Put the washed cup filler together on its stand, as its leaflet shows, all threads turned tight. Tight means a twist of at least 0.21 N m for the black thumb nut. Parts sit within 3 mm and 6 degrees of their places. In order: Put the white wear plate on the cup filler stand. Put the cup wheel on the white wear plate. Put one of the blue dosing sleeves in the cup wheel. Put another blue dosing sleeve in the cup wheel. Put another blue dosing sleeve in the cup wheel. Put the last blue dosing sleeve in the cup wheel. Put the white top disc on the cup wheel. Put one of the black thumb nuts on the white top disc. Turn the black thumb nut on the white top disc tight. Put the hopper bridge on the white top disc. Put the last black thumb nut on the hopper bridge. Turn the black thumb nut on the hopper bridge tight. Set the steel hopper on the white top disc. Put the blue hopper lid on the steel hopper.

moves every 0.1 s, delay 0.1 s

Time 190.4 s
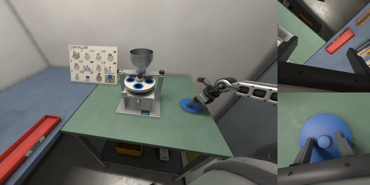C540 R583607353474590535580500559050e622534270 L434496269500600500407500463110e401470211 E478540

R500500500
R500500500500500500460
R500500500500500500460
R500500499500500500471
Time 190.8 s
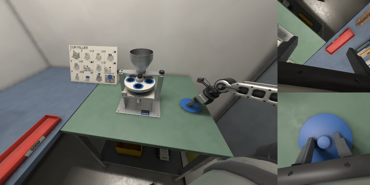C540 R583607353474590535581500559029e622534270 L434496269500600500407500463110e401470211 E478540

hold
R500500500
hold
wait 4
R500486500
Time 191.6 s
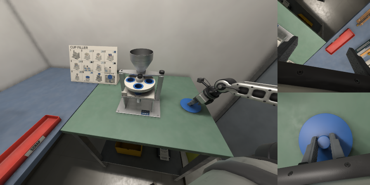C540 R583607353475590535581500559026e622534270 L434496269500600500407500463110e401470211 E478540

R499471500
R495457501
R490450503499499500500
R483447505499498500500
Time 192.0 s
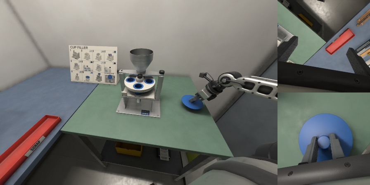C540 R582596353475590535581500559026e622534268 L434496269500600500407500463110e401470211 E478540

R478448505500497500500
R474450506500496500500
R472451507500496500500
R471451508500497500500
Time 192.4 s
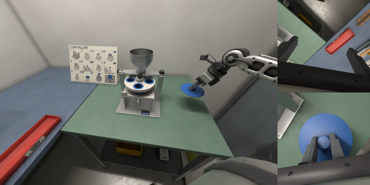C540 R573574355473590533578500563026e621532273 L434496269500600500407500463110e401470211 E478540

R471451507500497500500
R471452507500496500500
R470452507500496500500
R469453507500496500500e481477528
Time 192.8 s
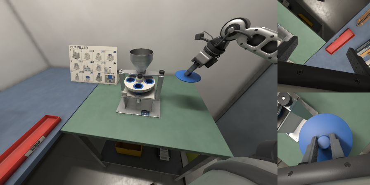C540 R561553358472591532575500567026e616526285 L434496269500600500407500463110e401470211 E478540

R466455508500496500500e479473526
R463458509500496500500
R460461509500495500500
R458464510500495500500
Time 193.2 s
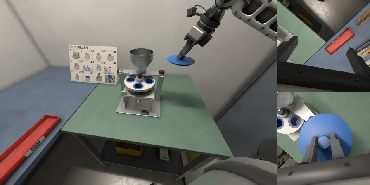C540 R547534362470591530571500571026e607515297 L434495269500600500407500463110e401470211 E478540

R455467511501495501500
R452472511501494501500
R450476511501494500500
R448480512500494500500e455478517
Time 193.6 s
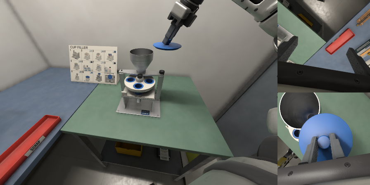C540 R528520366467591527564500576026e591505307 L434495269500600500407500463110e401470211 E478540

R448485512500493500500e455481513
R455502510501494500500
R465521508501496501500
R481530505500498501500
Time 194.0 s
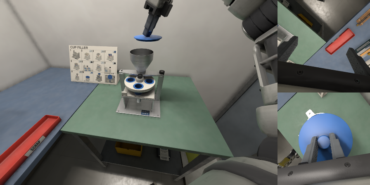C540 R506515371465591524557500582026e573498314 L434496269500600500407500463110e401470211 E478540

R494528502
R500517500
hold
hold
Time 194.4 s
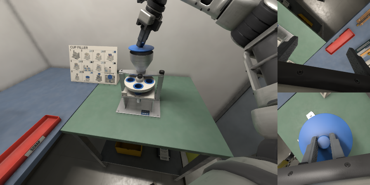C540 R501526372464590523556501583026e572502316 L434496269500600500407500463110e401470211 E478540

hold
R500500499501500500500
R500502498
R501507498
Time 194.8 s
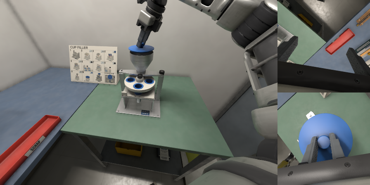C540 R501526372464590524556500583026e573502316 L434496269500600500407500463110e401470211 E478540

R501511499
R500509500
hold
hold
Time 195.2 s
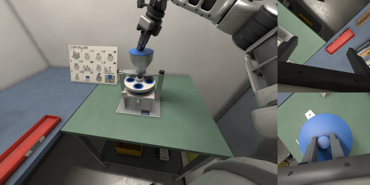C540 R501529371464590524556500583026e574504316 L434496269500600500407500463110e401470211 E478540

hold
R500500500500500500520
hold
hold
hold
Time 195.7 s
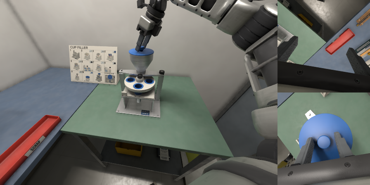C540 R501529371464590524556500583046e574504316 L434496269500600500407500463110e401470211 E478540

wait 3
R501489500
R501478499
R503468497
R505465496
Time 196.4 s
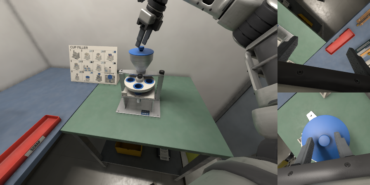C540 R502523371464590524556500583046e573502316 L434496269500600500407500463110e401470211 E478540

R506469496
R505478497
R503488498
hold
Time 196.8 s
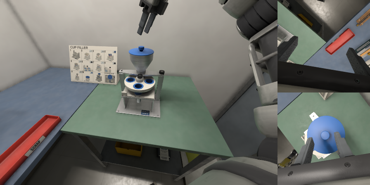C540 R504511370464590524556500583046e571497314 L434496269500600500407500463110e401470211 E478540

hold
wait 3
R499501501
hold
hold
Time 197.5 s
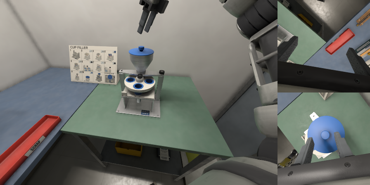C540 R504511370464590524556500583046e571496314 L434496269500600500407500463110e401470211 E478540

hold
hold
hold
hold
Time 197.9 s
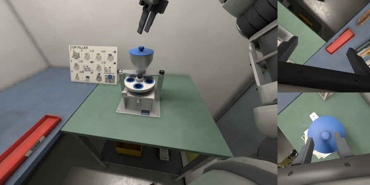C540 R504511370464590524556500583046e571497314 L434496269500600500407500463110e401470211 E478540

hold
hold
hold
hold
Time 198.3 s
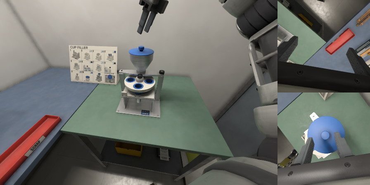C540 R504511370464590524556500583046e571497314 L434496269500600500407500463110e401470211 E478540

done
